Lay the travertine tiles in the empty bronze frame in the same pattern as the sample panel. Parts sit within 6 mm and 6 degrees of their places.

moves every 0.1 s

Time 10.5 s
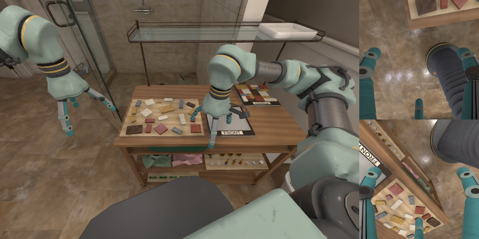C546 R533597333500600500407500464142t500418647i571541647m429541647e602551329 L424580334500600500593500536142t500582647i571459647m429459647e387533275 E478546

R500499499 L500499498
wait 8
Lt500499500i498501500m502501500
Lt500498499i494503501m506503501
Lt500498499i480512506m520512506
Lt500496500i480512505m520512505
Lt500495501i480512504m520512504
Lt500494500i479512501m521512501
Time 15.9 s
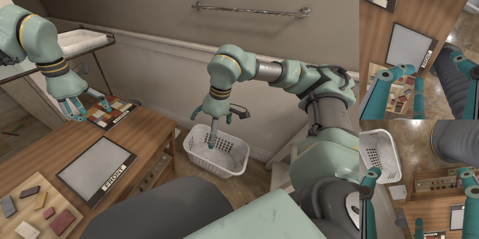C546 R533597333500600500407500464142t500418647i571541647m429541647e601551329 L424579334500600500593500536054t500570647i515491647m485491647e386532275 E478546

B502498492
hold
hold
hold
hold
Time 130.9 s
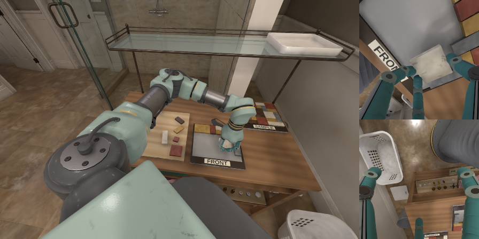C546 R610597238500600500433500574142t500418647i571541647m429541647e630551172 L561641338499600497517503599043t500562647i511491648m490491648e494567359 E547546

L511506496500498499500
hold
hold
L499498500
hold
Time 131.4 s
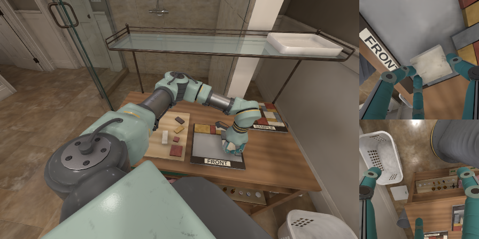C546 R610597238500600500433500574142t500418647i571541647m429541647e631551172 L564642337500600497515503599043t500562647i511491648m490491648e498568358 E547546

hold
hold
L498499500
hold
L498499501
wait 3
L499502499501500500500
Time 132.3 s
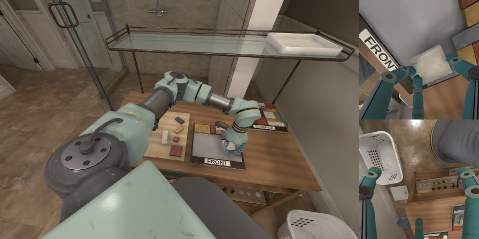C546 R610597238500600500433500574142t500418647i571541647m429541647e631551172 L564642337500600497515503599043t500562647i511491648m490491648e497568358 E547546

L499506498501499501500
L499509497
L499508498
L500506499
L501503499
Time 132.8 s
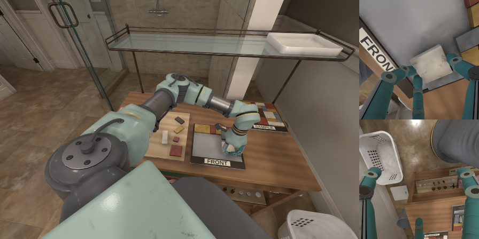C546 R610597238500600500433500574142t500418647i571541647m429541647e631551172 L564646337499600497514503599043t500562647i511491648m490491648e498570357 E547546

L502502499
L501503499
L500504500
L499505500
hold
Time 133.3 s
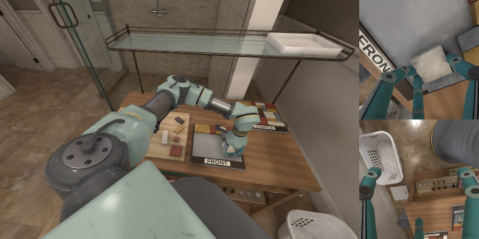C546 R610597238500600500433500574142t500418647i571541647m429541647e631551172 L565648336499600497514503599043t500562647i511491648m490491648e499572357 E547546

hold
hold
Lt500504500i502499500m498499500
Lt500506499
Lt500508499i502499500m498499500
Lt500506499i502499500m498499500
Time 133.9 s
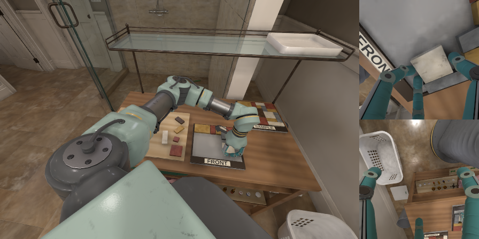C546 R610597238500600500433500574142t500418647i571541647m429541647e631551172 L565648336499600498514503599050t500568646i512490648m488490648e499572357 E547546

Lt500502500i502500500m498500500
Lt500501500
Li502501499m498501499
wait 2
L499499499505501498500t500501501
L498498498511501497500
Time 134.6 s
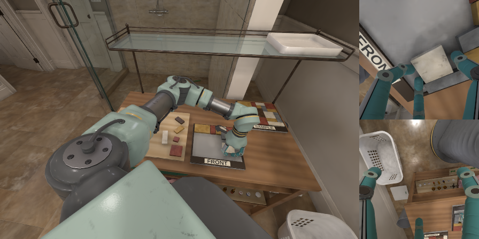C546 R610597238500600500433500574142t500418647i571541647m429541647e631551172 L565648336499600498514502599054t500571646i515491647m486491647e499572357 E547546

L498498498514501497500t500501500
L499498499513500498500t500502500
L500499505509500499500
L501498511t500501500
L501498515
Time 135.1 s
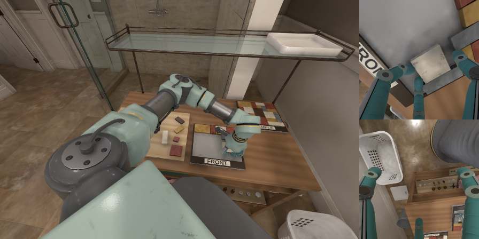C546 R610597238500600500433500574142t500418647i571541647m429541647e631551173 L565648338502599515515485598056t500574647i515491647m485491647e501570356 E547546

L501498515
L501499511
L501499507
hold
hold
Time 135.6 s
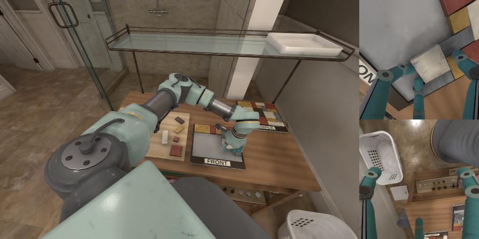C546 R610597238500600500433500574142t500418647i571541647m429541647e631551172 L566648343502599515515485598056t500573647i515491647m485491647e500570357 E547546

L499497498
L498496497
L498496497
L498497498
hold
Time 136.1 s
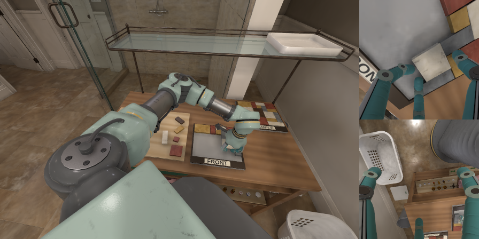C546 R610597238500600500433500574142t500418647i571541647m429541647e631551172 L565647342502599515515485598056t500573647i515491647m485491647e500569357 E547546

hold
hold
L499493500
L498486500
L492480500
L482479500e486485507
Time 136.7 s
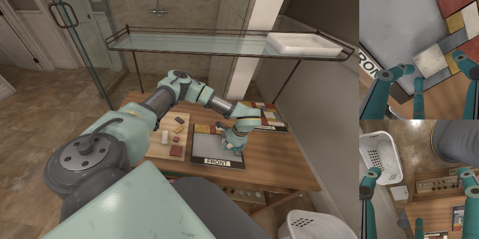C546 R610597238500600500433500574142t500418647i571541647m429541647e631551172 L564643342503599515515485598056t500573647i515491647m485491647e500567357 E547546

L464485500499499500500e470488511
L447492500e456491513
L431497501498498501500
L422499501498499501500
L417499501497498501500
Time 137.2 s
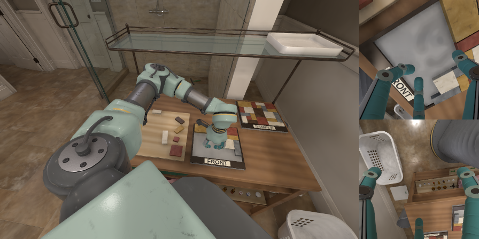C546 R610597238500600500433500574142t500418647i571541647m429541647e631551172 L540640343502599513513487598056t500573647i515491647m485491647e480563363 E547546

L416499500
L416499500497498500500
L416499500
L416499501497498501500
L417498501
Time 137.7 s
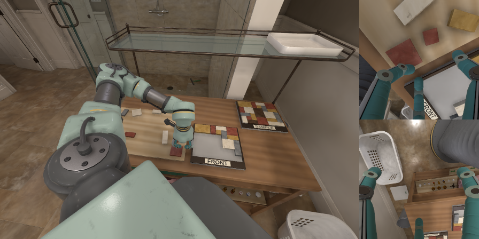C546 R610597238500600500433500574142t500418647i571541647m429541647e631551172 L504640343502600509511491599056t500573647i515491647m485491647e443561360 E547546

L417499503497498501500
L418499505
L417499506498498501500
L416498504498499501500
Re501500501 L416499499498498501500e432485431
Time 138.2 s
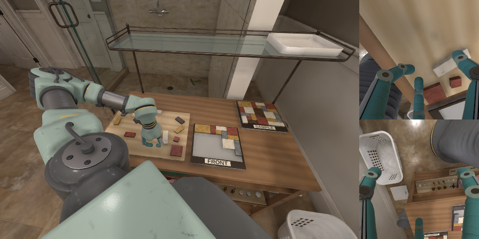C546 R610597238500600500433500574142t500418647i571541647m429541647e631551173 L469640346501600506509494599056t500573647i515491647m485491647e407556339 E547546

L417498495498498500500
L418499495498498500500
L417499497497499500500
L417499500498499501500e471480438
L418498501498499501500e478482444
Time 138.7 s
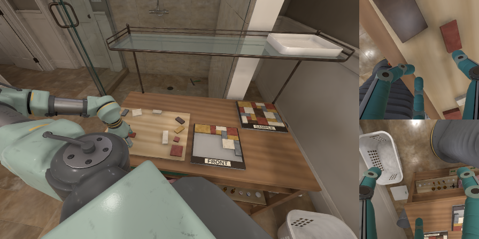C546 R610597238500600500433500574142t500418647i571541647m429541647e632552173 L434641345500600502507498600056t500573647i515491647m485491647e386548309 E547546

L426498500498498501500
L436499500
L455503500
L472508499
L487507499500500500500
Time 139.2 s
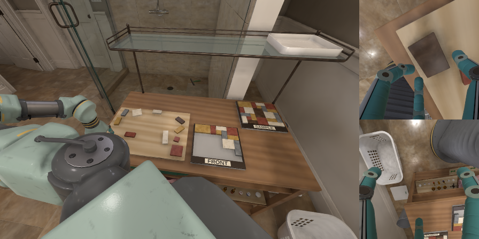C546 R611597239500600500433500574142t500418647i571541647m429541647e632551173 L412642346500600500505500600056t500573647i515491647m485491647e381544296 E547546

hold
hold
L500499499
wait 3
L501499499
hold
L501499499
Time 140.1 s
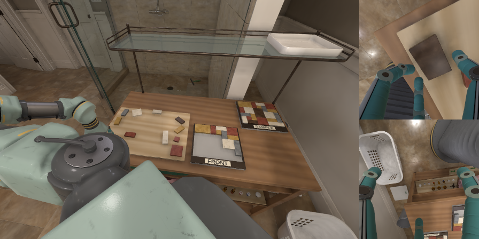C546 R611597239500600500433500574142t500418647i571541647m429541647e632551173 L411643346500600500505500600056t500573647i515491647m485491647e381544296 E547546

hold
hold
L500503499
L499507499
L499510499
L499511499
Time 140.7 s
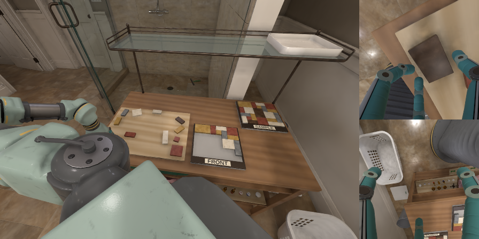C546 R611597238500600500433500574142t500418647i571541647m429541647e632551173 L411646346500600500505500600056t500573647i515491647m485491647e381545297 E547546

L500510500
L500508500
L500504499
hold
hold
hold
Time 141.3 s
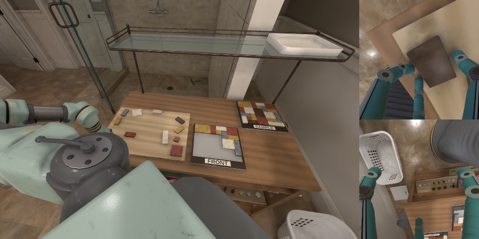C546 R611597238500600500433500574142t500418647i571541647m429541647e632551173 L411649346500600500505500600056t500573647i515491647m485491647e382547298 E547546

Lt500493501i498501500m502502500
hold
Li498502500
Lt500495500i498502500m502502500
Li497502500m503502500
Lt500496500
Lt500495499i496502499m503502499
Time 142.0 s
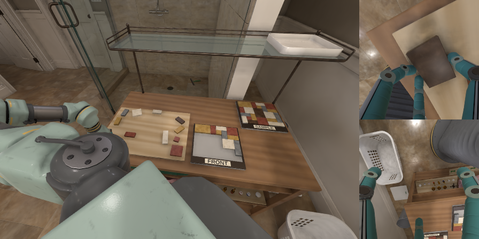C546 R611597238500600500433500574142t500418647i571541647m429541647e632551173 L411649346500600500505500600046t500565647i512493647m488493647e382547298 E547546

Lt500495500m504503499
Lt500494500m503503499
Lt500491500m502503499
Lt500490500i499502499m501503499
Lt500490500i500503499m500503499
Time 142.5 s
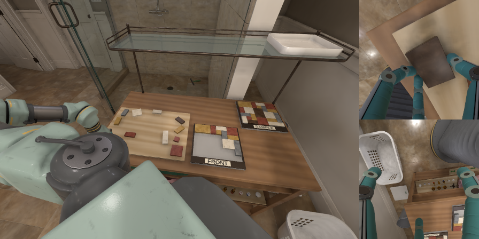C546 R611597238500600500433500574142t500418647i571541647m429541647e632551173 L411649346500600500505500600043t500562646i511492647m490492647e382547298 E547546

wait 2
L500497499
L500495499
L500491499
L501486499e499495495
L507481500500503500500e500492498
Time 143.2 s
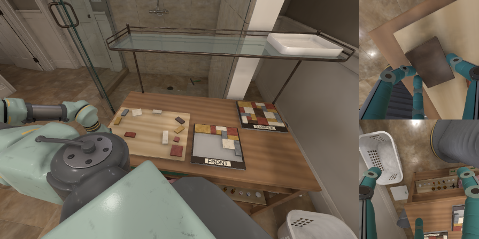C546 R611597238500600500433500574142t500418647i571541647m429541647e632551173 L411647346500600500505500600044t500562646i511491647m489491647e382546297 E547546

L517477501500507500500e502493503
L536480503500513500500
L553486504500520500500
L570492506500525500500
L578496506500529500500
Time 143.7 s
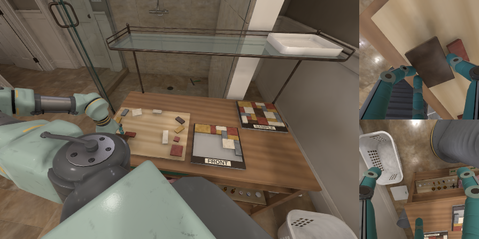C546 R611597239500600500433500574142t500418647i571541647m429541647e632551173 L427640347500600500525500597044t500562646i511491647m489491647e385544306 E547546

L583498507500531500500
L584499507499532500500
L584498507499531500500
L585498506500531500500
L585498506500531500500
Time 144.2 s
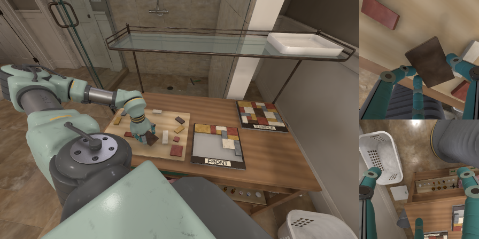C546 R610597238500600500433500574142t500418647i571541647m429541647e632551173 L463640350499600499566502575044t500562646i511491647m489491647e402551334 E547546

L585498506500532500500
L584498507500532500500e574524553
L584498507500531499500
L584498508501531500500
L584498507500531500500
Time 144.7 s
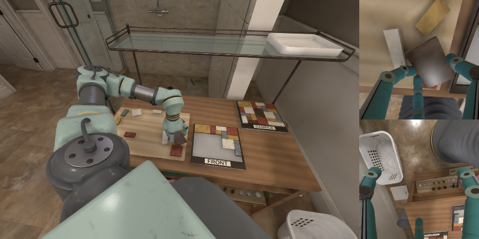C546 R610597238500600500433500574142t500418647i571541647m429541647e631551172 L499640353498600499593502538044t500562646i511491647m489491647e432562356 E547546

L584498507500532500500
L583497506500531500500
L575498506501528500500
L564498505501524499500
L544502503501517499500
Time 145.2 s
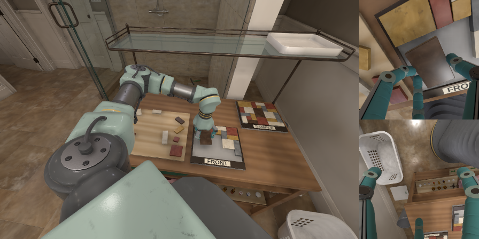C546 R610598238500600500433500574142t500418647i571541647m429541647e631551172 L532640356497600500600503495044t500562646i511491647m489491647e466564363 E547546

L527506502500510499500
L512506500500505500500
L504503500
hold
hold
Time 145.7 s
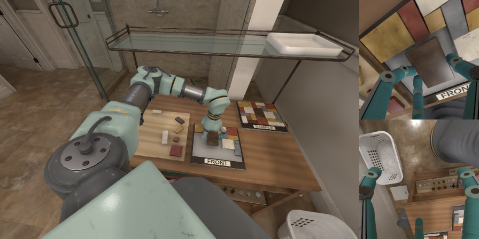C546 R610597238500600500433500574142t500418647i571541647m429541647e631551172 L540642357497600501599503485044t500562646i511491647m489491647e474565363 E547546

hold
hold
hold
L498498499
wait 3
L499502499
L499507499500499500500
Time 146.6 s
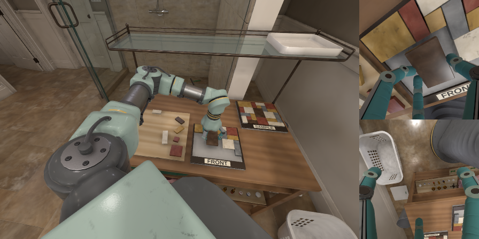C546 R610597238500600500433500574142t500418647i571541647m429541647e631551172 L539642356497600501599503485044t500562646i511491647m489491647e473565363 E547546

L499510499
L499509499
L500505501
L500503502
L500502502
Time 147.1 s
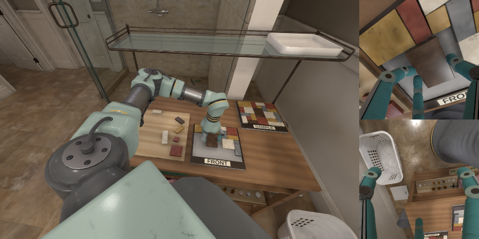C546 R610597238500600500433500574142t500418647i571541647m429541647e631551172 L539646357497600500599503486044t500562646i511491647m489491647e474568363 E547546

L499503501
L499504500
L499504500
hold
hold
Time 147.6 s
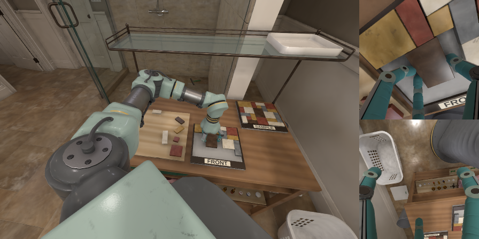C546 R610597238500600500433500574142t500418647i571541647m429541647e631551172 L539649357497600500599503486044t500562646i511491647m489491647e474569362 E547546

hold
Lt500505499i502499500m498499500
Lt500508499
Lt500508499m498499500
L499499499i502499500
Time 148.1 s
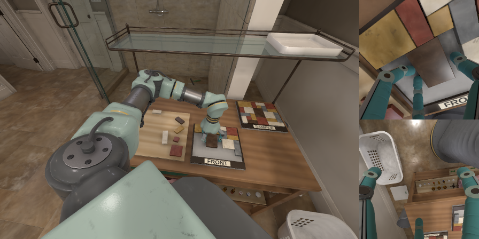C546 R610597238500600500433500574142t500418647i571541647m429541647e631551172 L540648357497600500599503486052t500570645i513490647m488490647e474569362 E547546

Lt500501501i502500500m498500500
Lt500499501m498501499
Lt500499501i501501499
Lt500500501
hold
Lt500501500
Lt500503500
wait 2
L499498499499500494500t500501500
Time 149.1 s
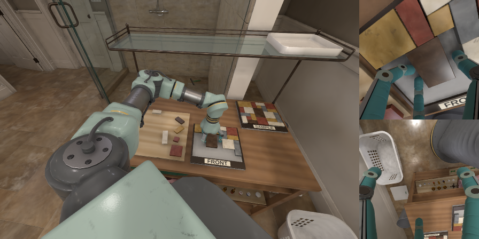C546 R610597238500600500433500574142t500418647i571541647m429541647e631551172 L539649357497600500599503486055t500573647i514491646m486491646e474569362 E547546

L498498499498501488500
L497498500498501485500
L498498500498501486500
L504498499499500491500
L511498497
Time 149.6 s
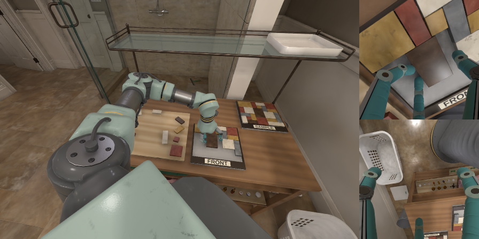C546 R610597238500600500433500574142t500418647i571541647m429541647e631551172 L540648357514599498598486485056t500573647i514491646m486491646e464571362 E547546

L516498496
L517499496i501502501m499501500
L512499497
L507498498i501502501
L502498499
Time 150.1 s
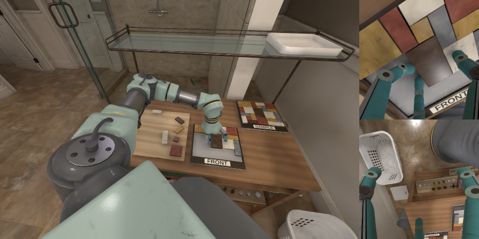C546 R610598238500600500433500574142t500418647i571541647m429541647e631551172 L545648356515599498598485485056t500573647i515492647m485491647e468572362 E547546

Li500501499
L498497500m501500500
L497496500i501500499
Li500500499
L498497499
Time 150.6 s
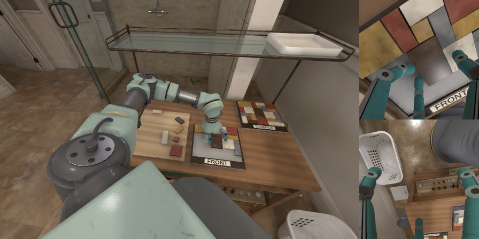C546 R610597238500600500433500574142t500418647i571541647m429541647e631551172 L545648356515599498598485485056t500573647i516492646m486491647e468572362 E547546

Li499499500
Lm499500500
hold
L499498500
L499492500
L498486500
L492480502500496500500
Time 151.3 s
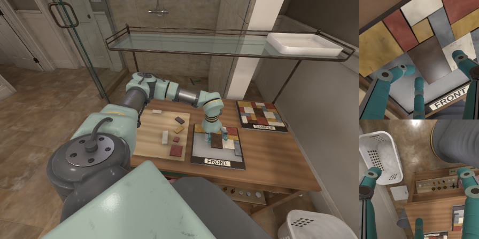C546 R610597238500600500433500574142t500418647i571541647m429541647e631551172 L545646356515599498598485485056t500573647i515491646m485491647e468571362 E547546

L483480506500491501500
L465485514500482501500
L449492521500474502500
L433497528500466503500
L424499531499461503500
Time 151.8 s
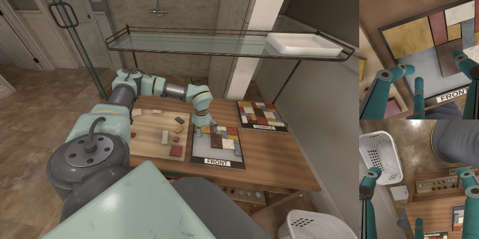C546 R610597238500600500433500574142t500418647i571541647m429541647e631551172 L530641363513599502598487512056t500573647i515491646m485491647e453567362 E547546

L420498534499458503500
L419499534499457503500
L420498535499458503500
L419499534498458503500
L419499534498458502500
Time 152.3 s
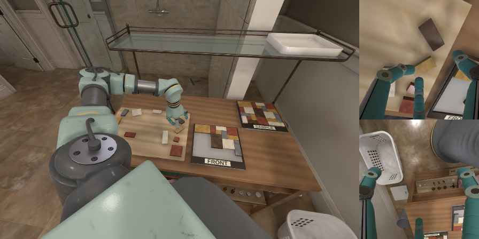C546 R610597238500600500433500574142t500418647i571541647m429541647e631551172 L496641378506600506573492568056t500573647i515491646m485491647e428562354 E547546

L419499534498458502500
L419499535497458502500
L419498535497458502500
L420498535497457501500
L421498533497458501500
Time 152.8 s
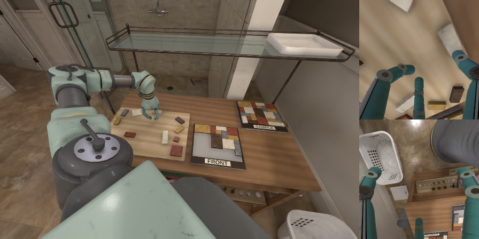C546 R610597238500600500433500574142t500418647i571541647m429541647e631551172 L461641394501600503519497598056t500573647i515491646m485491647e414557345 E547546

L428498530498462500500
L438499526498468500500
L456503518499478500500
L473507511499486501500
L488507504
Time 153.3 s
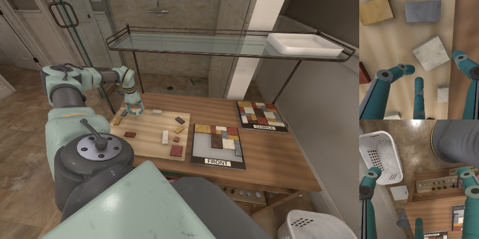C546 R610597238500600500433500574142t500418647i571541647m429541647e632551172 L437642405501600500475500597056t500573647i515491646m485491647e412556344 E547546

hold
hold
L500498499501500500500
hold
hold
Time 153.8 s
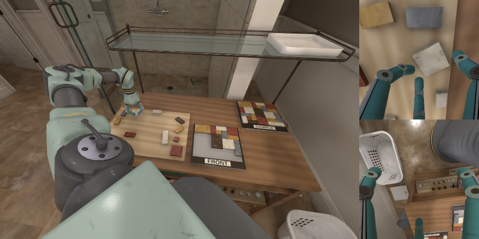C546 R610597238500600500433500574142t500418647i571541647m429541647e631551172 L436643405500600500473500596056t500573647i515491646m485491647e413557344 E547546

L500502498
L500506498
L500510498
L500511499
L500510499
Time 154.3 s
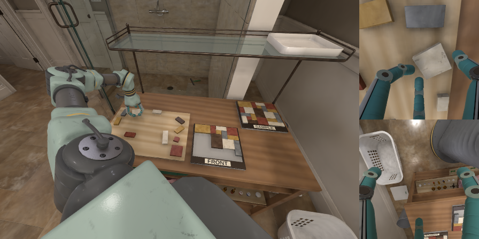C546 R610597238500600500433500574142t500418647i571541647m429541647e631551172 L436646405500600500473500596056t500573647i515491646m485491647e414558345 E547546

L500508499
hold
hold
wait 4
L501498498
hold
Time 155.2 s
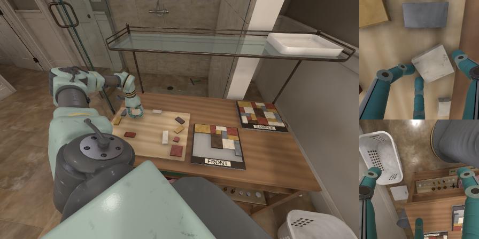C546 R610597238500600500433500574142t500418647i571541647m429541647e631551172 L436649405500600500473500596056t500573647i515491646m485491647e414559345 E547546

hold
hold
Lt500493501i498502500m502501500
hold
Lt500493500m502501500
Lt500495500i498501500m502501500
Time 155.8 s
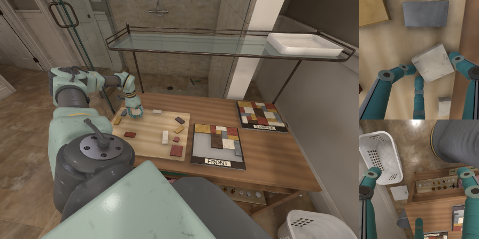C546 R610597238500600500433500574142t500418647i571541647m429541647e631551172 L436649405500600500473500596049t500567647i513492646m486492647e414558345 E547546

Lt500494500i498501500m502501500
Lt500493500m502502500
Lt500492500i498502500
Lt500490500
Lt500490501i499503500m502504500
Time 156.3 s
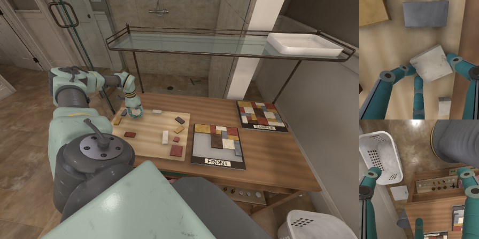C546 R610597238500600500433500574142t500418647i571541647m429541647e631551172 L436649405500600500473500596046t500562647i512491647m487491648e414558345 E547546

Lt500490501
Lt500490500
hold
hold
L500497498
L500495498
